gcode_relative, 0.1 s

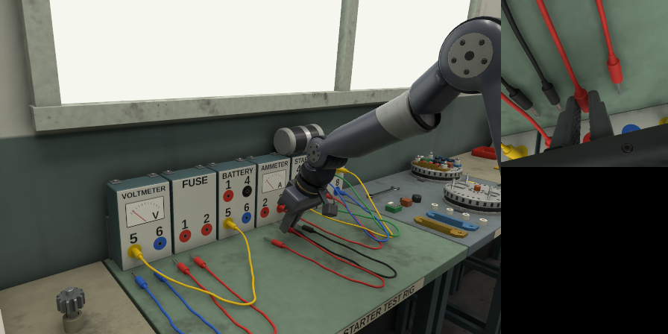R 616 91 37, 41 12 -90, -29 96 0, 12. Base. Camera -78 557 423, 85 -44 -28, -45 -89 3

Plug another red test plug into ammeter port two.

G91 G1 X8.4 Y0.3 Z0.8 A-0.3 B0.4 C-1.3 S0.0
